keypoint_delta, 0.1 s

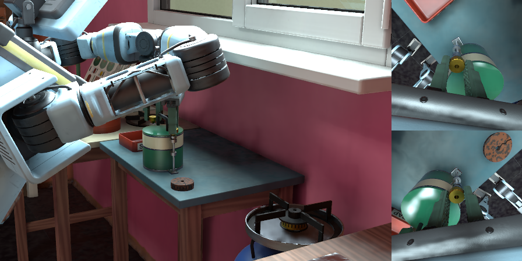R -54 389 1437, 1 100 0, -10 0 -100, 24. L -117 389 1561, 0 100 0, 96 0 -29, 24. Base. Camera 1255, 0 26 96, 100 -1 0

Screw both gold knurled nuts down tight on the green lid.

R500500499517500491483500513 L501501500487500486514500515 B500500500
